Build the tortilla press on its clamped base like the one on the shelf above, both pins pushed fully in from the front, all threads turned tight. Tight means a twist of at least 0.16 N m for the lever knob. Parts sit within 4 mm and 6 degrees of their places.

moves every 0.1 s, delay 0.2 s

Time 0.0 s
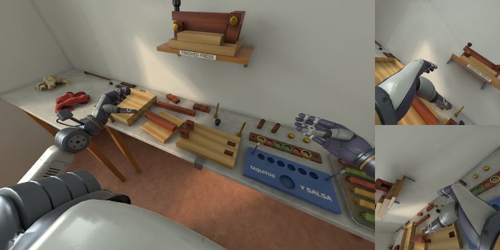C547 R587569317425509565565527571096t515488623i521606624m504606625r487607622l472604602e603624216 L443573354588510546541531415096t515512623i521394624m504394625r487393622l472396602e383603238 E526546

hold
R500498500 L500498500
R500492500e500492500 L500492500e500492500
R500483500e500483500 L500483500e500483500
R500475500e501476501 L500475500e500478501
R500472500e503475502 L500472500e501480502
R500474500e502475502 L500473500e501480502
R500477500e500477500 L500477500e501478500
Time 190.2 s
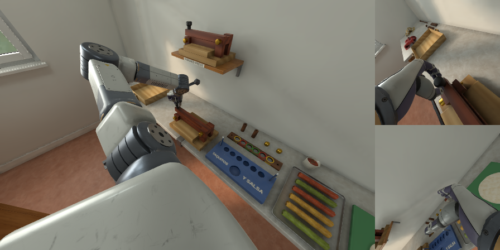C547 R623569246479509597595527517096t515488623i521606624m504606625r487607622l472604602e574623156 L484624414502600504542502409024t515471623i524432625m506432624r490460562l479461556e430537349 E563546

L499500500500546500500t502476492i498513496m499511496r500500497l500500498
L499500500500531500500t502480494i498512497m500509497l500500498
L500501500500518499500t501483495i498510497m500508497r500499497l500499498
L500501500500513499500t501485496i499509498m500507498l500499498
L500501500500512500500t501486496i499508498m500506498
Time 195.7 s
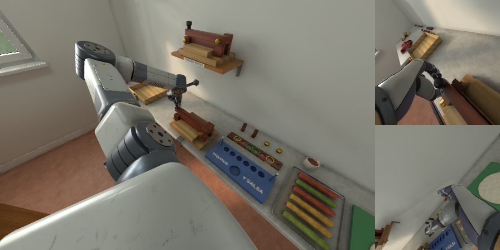C547 R623569246479509597595527517096t515488623i521606624m504606625r487607622l472604602e574623156 L484624414502600504551502414027t514475624i524434626m506433626r490460566l478461560e432542351 E563546

Lt505468487i497517494m499518492r500500497
Lt505467486i497518493m499518492r500500497l501500497
Lt505466486i497519493m499519492r500500497
Lr500500497l501500498
Lm500519492r500500497l500500498
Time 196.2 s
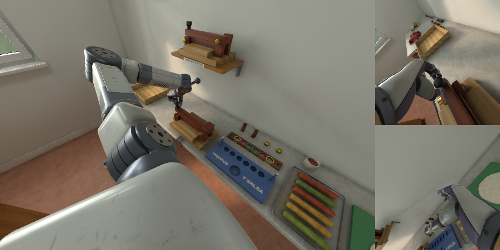C547 R623569246479509597595527517096t515488623i521606624m504606625r487607622l472604602e574623156 L484624414502600504559502419024t515473624i524434625m506433625r490460563l479461557e433543352 E563546

Lt504469488i498518494m501517493r500500497l500500498
L500501500499503500500t504471489i498517495m500516494l500500498
L500501500500507500500t503472490i497516495r500499498l500499498
L500501500500517500500t502474490i497515495m500515494l500499498
L499501500500528500500t502475491i497514495m501513494r500499498
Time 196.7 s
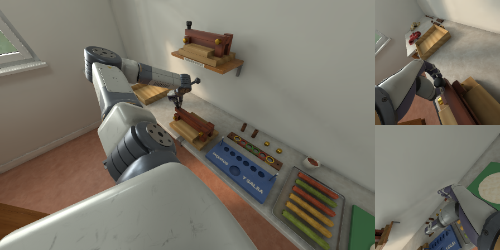C547 R623569246479509597595527517096t515488623i521606624m504606625r487607622l472604602e574623156 L484624414502600504558502418024t516473624i525435625m506434625r490460559l479461554e433543352 E563546

L499501500500542500500t501476492i498514496m500513495r499499499l500499499
L499501500500551500500t501475492l500499499
L499501499500546500500t501474491r500498499l500499499
L499501499500533500500
L500501500500522500500
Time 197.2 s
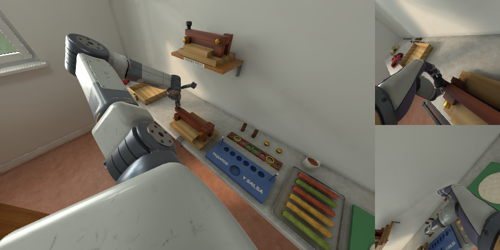C547 R623569246479509597595527517096t515488623i521606624m504606625r487607622l472604602e574623156 L484624414503600502507502400024t517473624i524434626m506434625r490459557l478459552e427533346 E563546

L500501500500518500500
L499501500500517499500
L499501500499517499500e510487502
L499501500499517500500t500474491i498515495e511488503
L499501501500516501500
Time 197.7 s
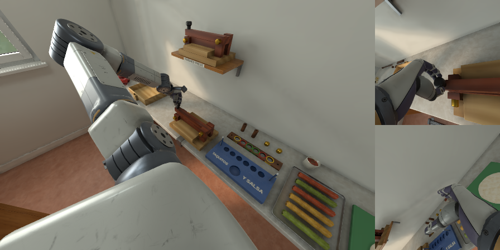C547 R623569246479509597595527517096t515488623i521606624m504606625r487607622l472604602e574623156 L484624414504600501462502407024t517473624i524434626m505434625r490457556l478458551e429525343 E563546

L499500502501515500500
L499500501501515500500
L500501501500515500500e480529495
L500501500500515500500e485525496
L500501500500514500500
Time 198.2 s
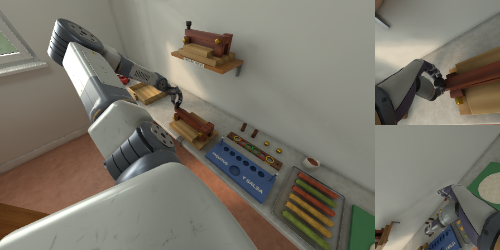C547 R623569246479509597595527517096t515488623i521606624m504606625r487607622l472604602e574623156 L484624414504600500440502420024t517473624i524434626m505435625r490457556l478458551e424531342 E563546

L501501499500513500500t498474491
L501501499500510500500
hold
hold
Lt497474491
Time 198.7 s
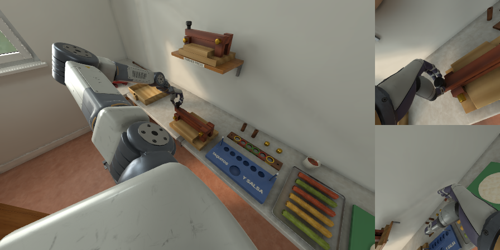C547 R623569246479509597595527517096t515488623i521606624m504606625r487607622l472604602e574623156 L484624414504600499425503434024t518473624i524434626m505435625r490457556l478458551e420539341 E563546

hold
L500501500500503500500
L499501500500516501500
L499501500500530501500t496474491m501513495
L500501500500530500500
hold
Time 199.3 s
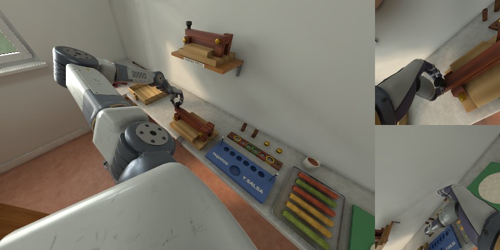C547 R623569246479509597595527517096t515488623i521606624m504606625r487607622l472604602e574623156 L483624414503600499417502444024t518473624i524434626m505435625r490457556l478458551e419545342 E563546

L500501500500506500500t493474491m500511495
hold
hold
L499501500500510500500
L500500500500519500500t492474491
